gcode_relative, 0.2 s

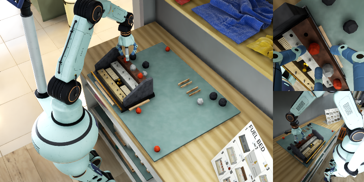R 446 218 147, -2 -2 -100, 50 -87 1, 55, tips 0 -36 146, 30 17 146, -30 18 146. Base. Camera -273 -1142 1436, 34 61 -72, 85 -53 -5

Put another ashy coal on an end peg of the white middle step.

G91 G1 X26.7 Y-21.7 Z5.3 A-4.8 B-0.6 C1.1 S57.6
